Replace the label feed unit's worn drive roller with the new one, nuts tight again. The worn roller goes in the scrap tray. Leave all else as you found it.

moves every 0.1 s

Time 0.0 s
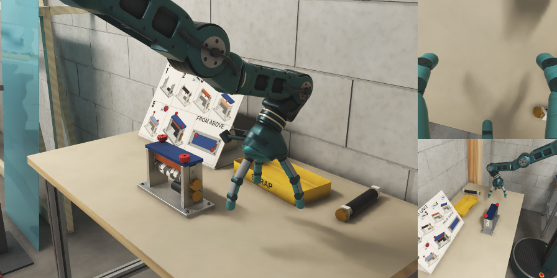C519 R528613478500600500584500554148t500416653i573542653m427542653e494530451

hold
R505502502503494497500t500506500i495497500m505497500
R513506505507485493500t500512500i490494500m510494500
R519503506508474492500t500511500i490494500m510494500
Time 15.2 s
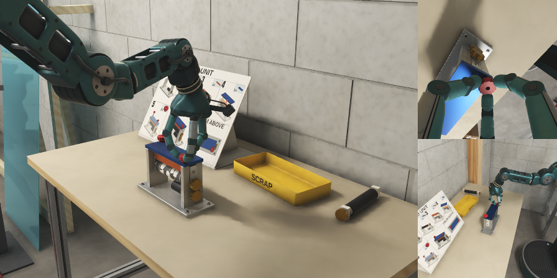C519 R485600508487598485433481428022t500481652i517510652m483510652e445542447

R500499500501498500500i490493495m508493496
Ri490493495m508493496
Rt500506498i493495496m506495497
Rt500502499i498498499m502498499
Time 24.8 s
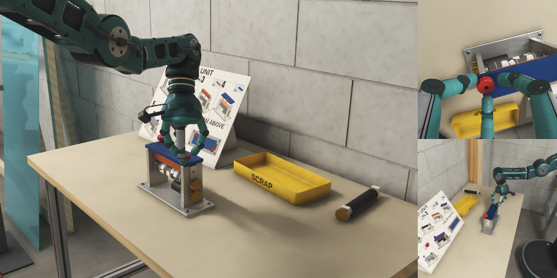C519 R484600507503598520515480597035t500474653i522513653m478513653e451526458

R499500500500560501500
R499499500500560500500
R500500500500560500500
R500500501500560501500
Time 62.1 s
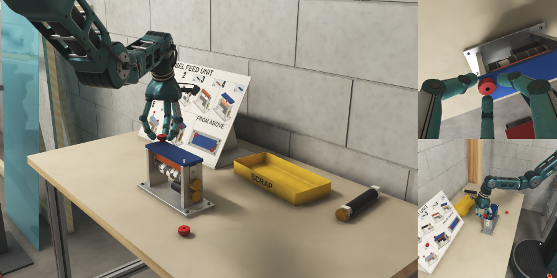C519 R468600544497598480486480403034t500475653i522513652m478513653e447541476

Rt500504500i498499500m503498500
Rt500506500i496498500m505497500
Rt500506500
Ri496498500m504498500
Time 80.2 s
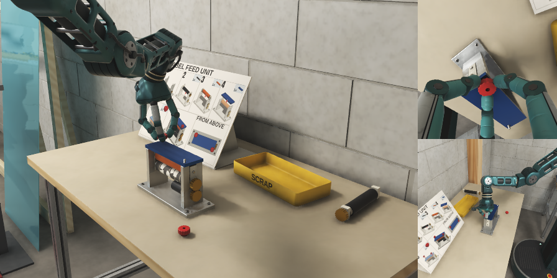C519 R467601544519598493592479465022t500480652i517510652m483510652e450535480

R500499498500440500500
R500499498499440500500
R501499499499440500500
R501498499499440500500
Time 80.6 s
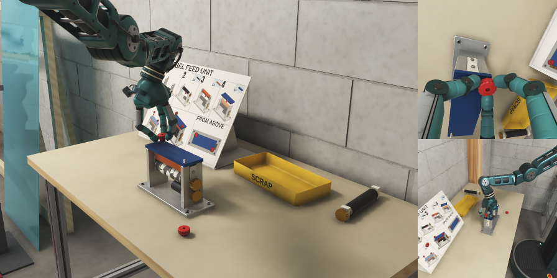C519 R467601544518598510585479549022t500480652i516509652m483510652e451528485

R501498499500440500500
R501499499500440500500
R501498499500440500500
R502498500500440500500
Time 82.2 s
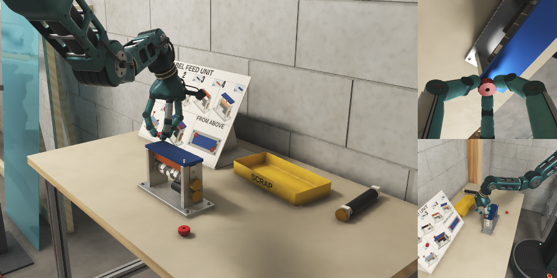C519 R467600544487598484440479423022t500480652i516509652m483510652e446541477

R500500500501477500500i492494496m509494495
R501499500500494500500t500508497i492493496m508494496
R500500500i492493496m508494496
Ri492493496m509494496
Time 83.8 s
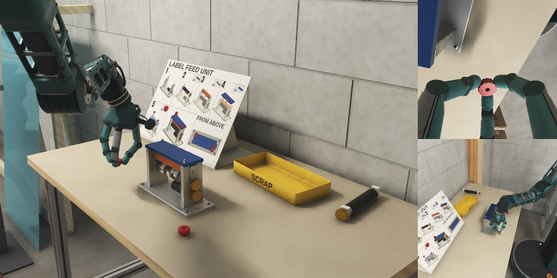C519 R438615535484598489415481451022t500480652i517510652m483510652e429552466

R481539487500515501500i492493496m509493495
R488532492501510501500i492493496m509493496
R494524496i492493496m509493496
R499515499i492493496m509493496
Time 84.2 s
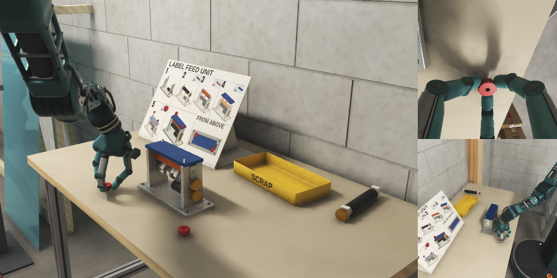C519 R430632530481598493408480468022t500480652i517510652m483510652e427552465

R500506500500501500500i492493496m509493495
Ri492493496m509493495
R500500499500500500500t500507497i492493495m509493494
Ri492493496m509493495
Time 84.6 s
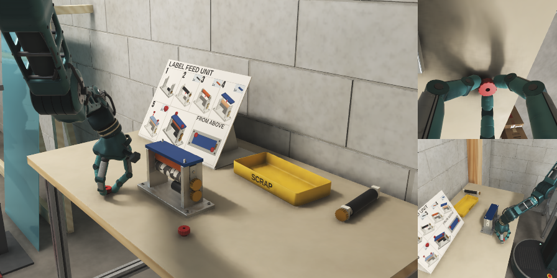C519 R430634530481598494407480468022t500480652i517510652m483510652e427552466

Ri492493496m509493495
Rt500504499i496496498m505497498
Rt500501500i500500501m500500501
Rt500499500i501500500m499500500
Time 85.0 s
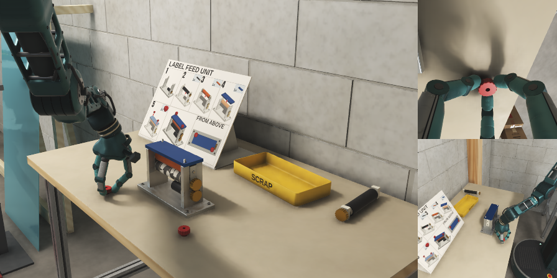C519 R430633530481598494407480468023t500480652i517510652m483510652e427552466

Rt500498500i501501500m499501500
Rt500497500i502501499m499501499
Rt500496500i502501499m498501499
Rt500491501i507504500m494504500
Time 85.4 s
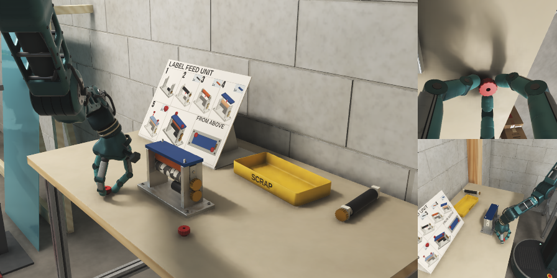C519 R430633530481598494407480468027t500478651i519511652m481511652e427552466

Rt500489501
Rt500489501
Rt500490501i502501500
Rm499501500
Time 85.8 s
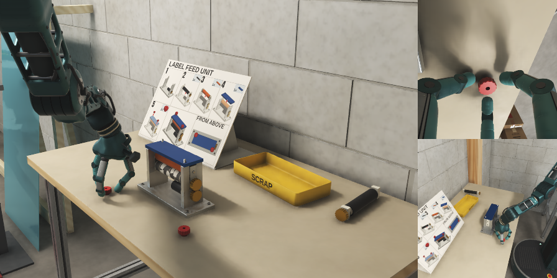C519 R430633530481598494407480468041t500470651i525515653m475514652e427552466

Rt500493502
hold
hold
R501492500500500500500t500486502i507504500m493504500
R502481499500500499500t500479501i512507500m488507500
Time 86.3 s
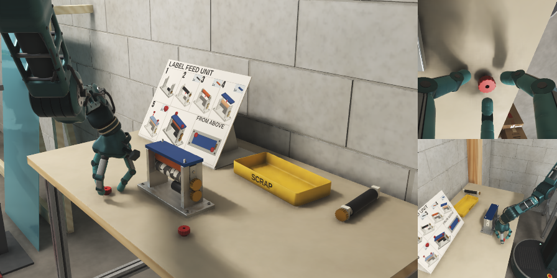C519 R431631530481598494407480468053t500460653i528516652m472516652e427553465

R505469495501499498500t500482500i516509500m484509500
R508461490502497496500t500487499i516510500m483510500
R513454484503496494500t500489500i516510500m483510500
R519448481503494493500t500493500i512507500
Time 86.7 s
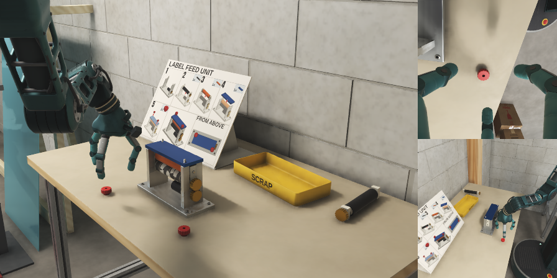C519 R434616527487599497407487464090t500444652i545526653m455526653e427558456

R527448481503493493500
R535453485503491493500
R547465493502489494500
R556479500501487495500
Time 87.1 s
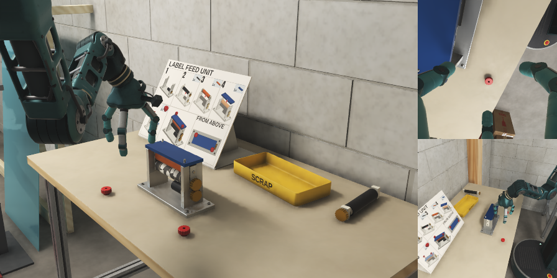C519 R452596521498600501413498450103t500440653i552530653m448530652e431561450

R557493505500487496500
R552504507500488498500
R539514506500491499500
R525519504500494500500
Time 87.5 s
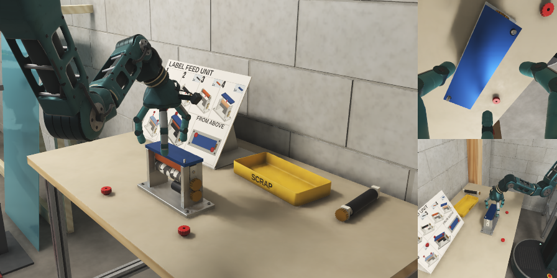C519 R472599523500600500422500437103t500440653i552530653m448530652e438560451

R512520502
R503518501
R499512500
hold
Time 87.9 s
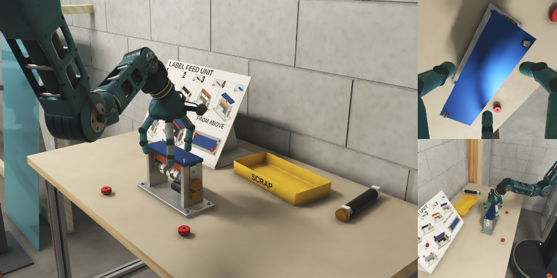C519 R473605523499600500423500436103t500440653i552530653m448530652e439560451

hold
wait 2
Rt500504500i498499500m503499500
Rt500510500i493496500m507496500
Rt500513500i490494500m511494500
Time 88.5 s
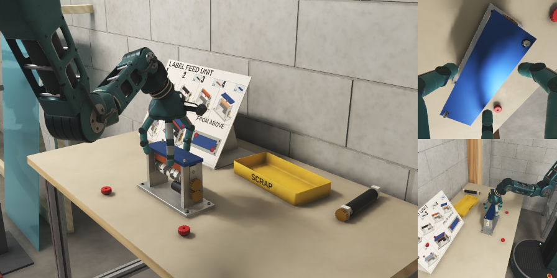C519 R473605523500600500423500436093t500446653i548528653m452528652e439560450

Rt500509500i490494500m511494500
Rt500507500i490494500m510494500
Rt500497500i490494500m509495500
Rt500503499i497499499m503498499
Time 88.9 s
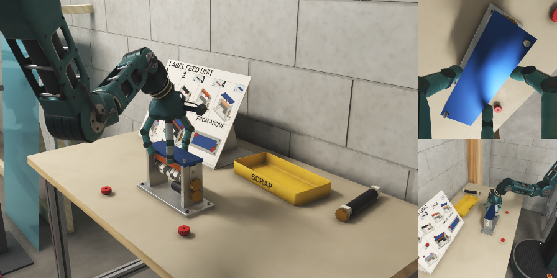C519 R473605523500600500423500436075t500449653i538522653m462522653e439560450

Rt500508499i496497499m505497499
R501500500t500513498i495497498m506496498
Ri495496499m506496499
Rt500514498i492494498m509494498
Rt500512498i493494498m508494498
Ri493494498m508494498
Ri494494499m507494499
Ri494494499m507493499
Ri494494499m507493499
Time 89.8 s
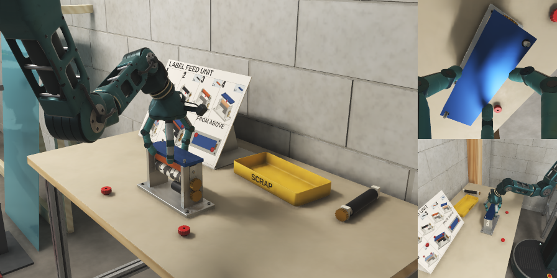C519 R473605523500600500423500436072t500451652i536521652m464521652e439560450

R500499500i494494498m506493498
Ri494493498m506493498
Ri495493498m506492498
Ri495493499m506492499
Ri496493499m505492498
R500497500i496493499m505492498
R500494500i496493498m505492498
R500487501i496493499m505492499
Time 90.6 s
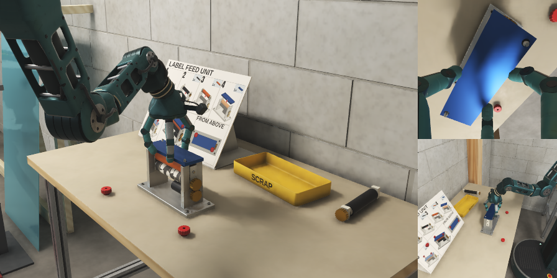C519 R473604523500600500423500436072t500451652i536521652m464521652e439560451

R500480500i496493499m505492499
R506477501i497493499m504492498
R517480503i497492499m504491498
R531487507i497492499m504491498
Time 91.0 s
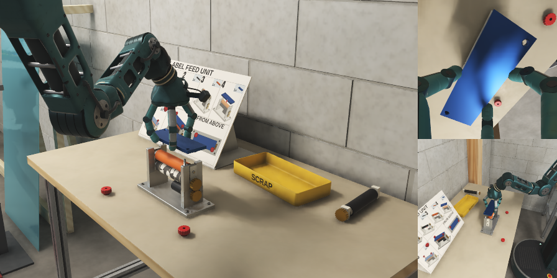C519 R476596524500600500423500436072t500451652i536521652m464521652e442558453

R544495510499501500500i497492499m504491499
R552506508i497492499m504491499
R553520503499503500500i497492499m504491499
R545534496500505499500i497492499m504491498
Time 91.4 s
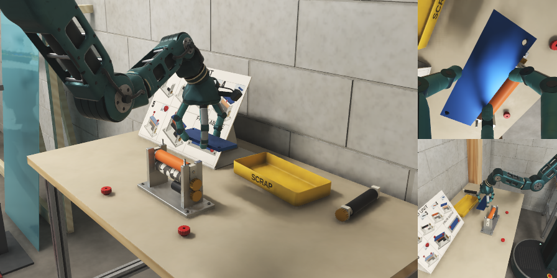C519 R497599527499600498421498438072t500451652i536521652m464521652e452552460

R536544489501507499500i497492499m504491498
R528549485501508499500i497492499m504491498
R522551484501508499500i497492499m504491499
R517547486502506498500i497492499m504491499
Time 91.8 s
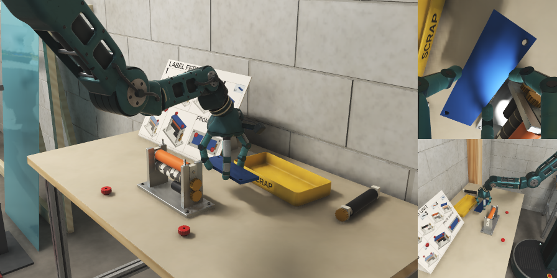C519 R510618522499600499415498447072t500451652i536521652m464521652e458549460

R512541488502504499500i497492499m504491499
R507532493i497492499m504491499
R503523497501501499500i497492499m504491498
R500514499i497492499m504491498
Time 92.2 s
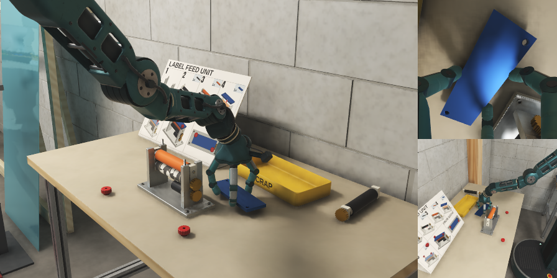C519 R514633519499600500413500450072t500451652i536521652m464521652e463545463

Rt500513498i497492499m504491498
Ri497492499m504491499
Ri497492499m504491499
Ri497492499m504491499
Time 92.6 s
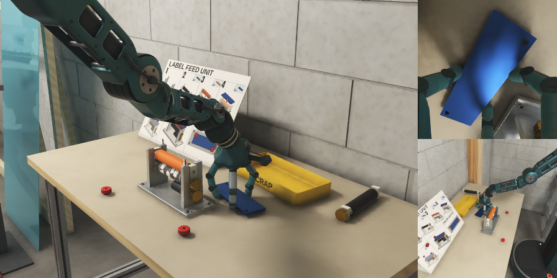C519 R514634519500600501413500450072t500451652i536521652m464521652e463544463

R500500500t500506499i499496499m502496499
Rt500499500i499500500m500500499
Ri501501500m499500500
R500500500t500499500i502501500m499501500
Rt500499500i503502500m498501500
Rt500498500i503502500m497502500
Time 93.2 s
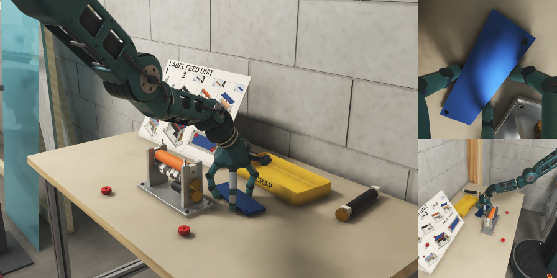C519 R514634519500600501413500450077t500448652i538522652m462522652e464544464

Rt500492500i511506500m488507500
Rt500490500i512507501m487507501
Rt500494500
Rt500499500m496502500
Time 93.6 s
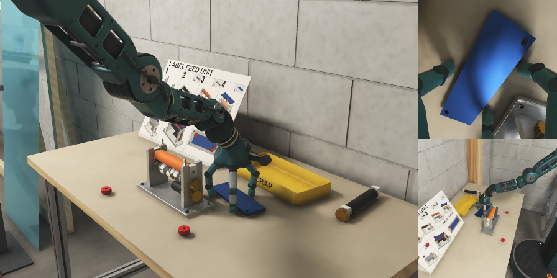C519 R514634519500600501413500450101t500440653i550529653m450529653e464544464

Rt500502500
hold
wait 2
R500491500
R500480500
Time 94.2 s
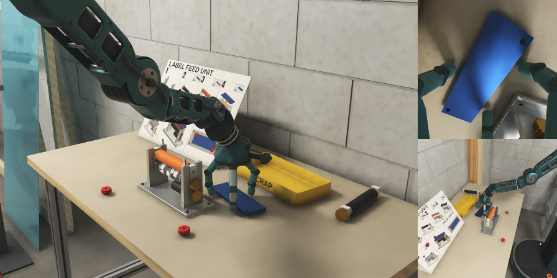C519 R514632519500600501413500450100t500441653i550529653m450529652e463545463

R497471502
R493465504499499501500
R488457508498497501500
R485451511498496501500
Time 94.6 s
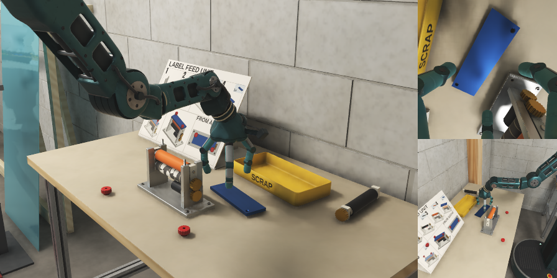C519 R510615521500600499415500448100t500441653i550529653m450529652e458551458

R479448512498495501500
R472450512498494501500
R460460510499494501500
R451475507500494501500
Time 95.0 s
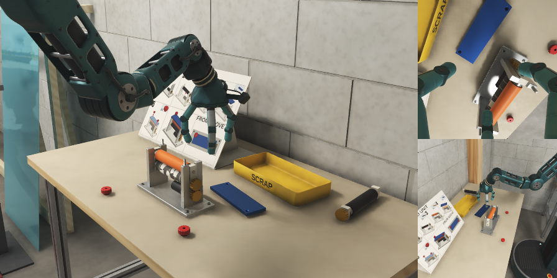C519 R496597525499600498419498441100t500441653i550529653m450529652e453552459

R447491504501494500500
R449502502501495500500
R462512500
R478519500501499500500
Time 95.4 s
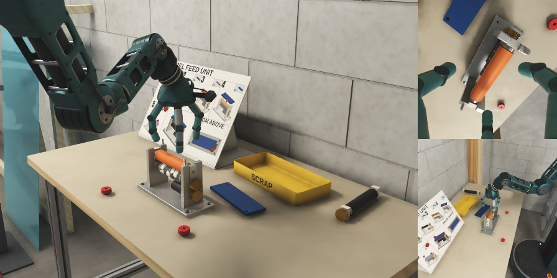C519 R478599526500600500423500437100t500441653i550529653m450529652e443557455

R490525500
R497527501
R500526501
R500521500
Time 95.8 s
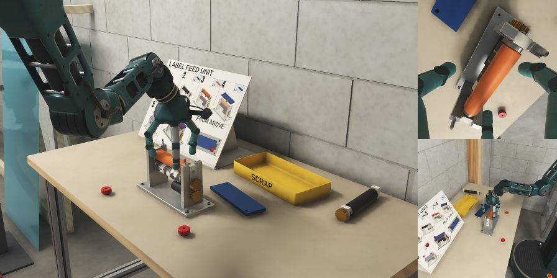C519 R476610526500600500423500436100t500441653i550529653m450529652e441558453

R500512500
R500504500
hold
hold
Rt500511500i495497500m505497500
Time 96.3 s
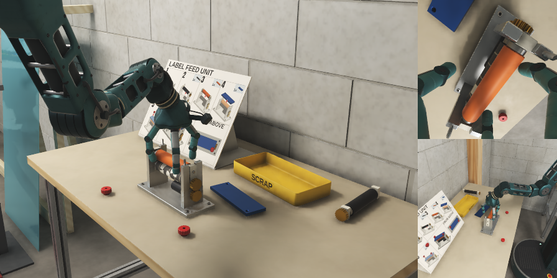C519 R476612526500600500423500436100t500441653i550529653m450529652e441559452

Rt500503502
Rt500503502
Rt500503502
Rt500504502
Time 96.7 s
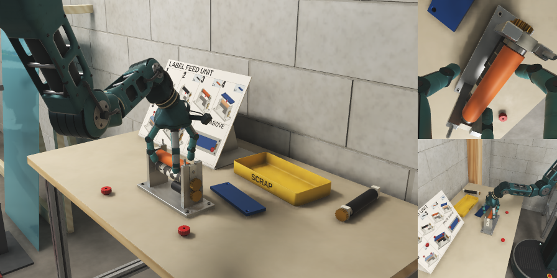C519 R476612526500600500423500436088t500448655i546526653m455526652e441559452

Rt500505501
Rt500506501
Rt500507501
Rt500507500
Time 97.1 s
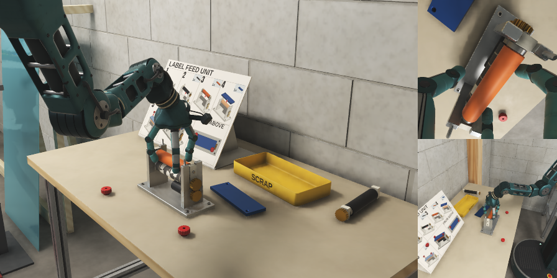C519 R476612526500600500423500436083t500455656i546526653m455526652e441559452

Rt500507500
Rt500508500
Rt500507500
Rt500511498i494496500m505497500
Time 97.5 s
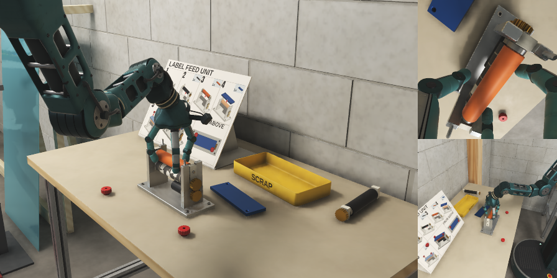C519 R476612526500600500423500436077t500464656i546526653m455526652e441559452

Rt500507500
Rt500506500i494496500m505497500
Rt500505500m504498500
Rt500507499i494497499m505497500
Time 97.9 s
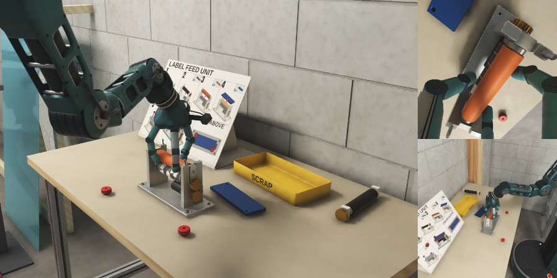C519 R476612526500600500423500436064t500473655i540523653m459523652e441559452

Rt500507499i494496499m505497500
Rt500507499i494496499m505497500
Rt500507499m505497500
Rt500507498
Rt500509497
Rt500510496i496498499m503498499
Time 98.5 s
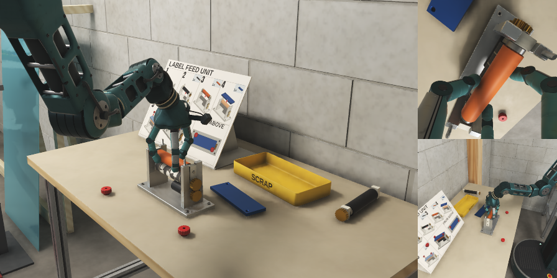C519 R476612526500600500423500436055t500481655i538522652m462522653e441559452

hold
hold
R500496500t500508498i501500500m500500499
R500492500t500508497
R500483500t500509497
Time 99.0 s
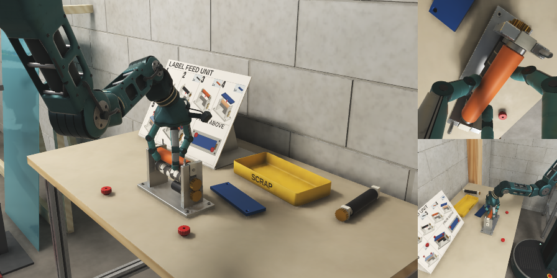C519 R476609526500600500423500436056t500481655i539523652m461523652e441559452

R500475500499500501500t500511495m501500500
R500469500t500512495m501499501
R498467498m502499501
R488473490500500500500
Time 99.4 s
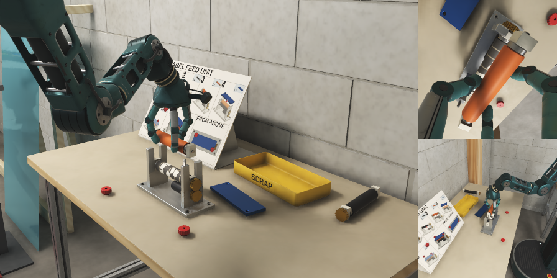C519 R476596525499600500423500437056t500481654i539523652m461523653e441558454

R476484481
R466504471
R461521467500501500500
R463537469
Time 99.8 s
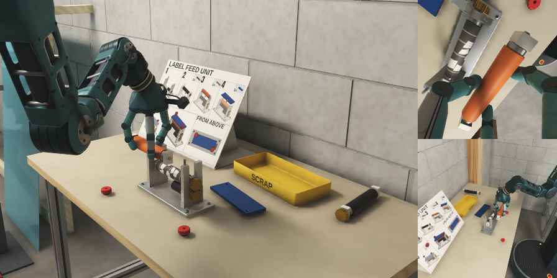C519 R461600513500600501422500437056t500481654i539523652m461523653e435563443

R468546474
R473551477
R476551479499499501500
R481545483
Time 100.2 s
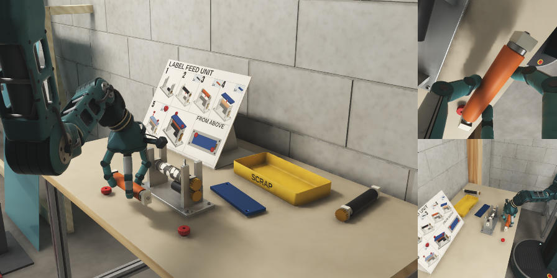C519 R450622504499600499423499437056t500481654i539523652m461523653e430567428

R486537488
R492528493
R496520497
R500510499
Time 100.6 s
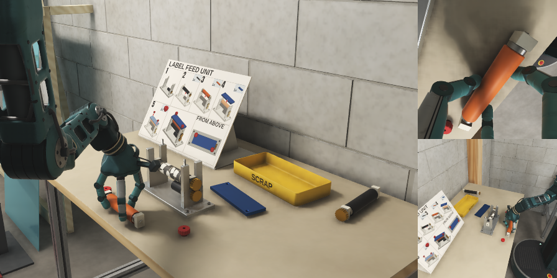C519 R447633501499600499423499436056t500481654i539523652m461523653e429567425

R500503500
hold
hold
Rt500497499i507504500m493504500
hold
